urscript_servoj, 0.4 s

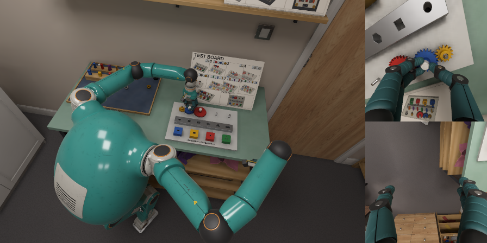R joints 104 141 -69 109 115 -99 -30, 272 -555 1013, 0 0 -100, 89 46 0, 126, tips 0 -75 146, 12 74 147, -12 74 147. L joints 111 28 -65 76 -95 94 161, 537 -57 855, 0 -6 -100, 0 100 -6, 8, tips 0 13 145, 12 -12 147, -12 -10 147. Torso joints 372. Base. Camera -187 -487 1824, 50 33 -80, 60 -80 5
servoj([1.8199, 2.4540, -1.2113, 1.8997, 2.0136, -1.7211, -0.5223]) # right
rq_move(0) # right
set_thumb([0.000, -0.075, 0.146]) # right
set_index([0.012, 0.074, 0.147]) # right
set_middle([-0.012, 0.074, 0.147]) # right
servoj([1.9397, 0.4824, -1.1274, 1.3225, -1.6628, 1.6438, 2.8095]) # left
rq_move(240) # left
set_thumb([0.000, 0.013, 0.145]) # left
set_index([0.012, -0.012, 0.147]) # left
set_middle([-0.012, -0.010, 0.147]) # left
set_torso([0.372])
set_base([0.000, 0.000, 0.0000])

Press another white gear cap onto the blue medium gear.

servoj([1.8196, 2.4537, -1.2128, 1.9002, 2.0130, -1.7199, -0.5222]) # right
servoj([1.9433, 0.4830, -1.1250, 1.3213, -1.6606, 1.6466, 2.8091]) # left
rq_move(229) # left
set_thumb([0.000, 0.017, 0.146]) # left
set_index([0.012, -0.015, 0.147]) # left
set_middle([-0.012, -0.014, 0.147]) # left
set_base([0.000, 0.000, 0.0001])
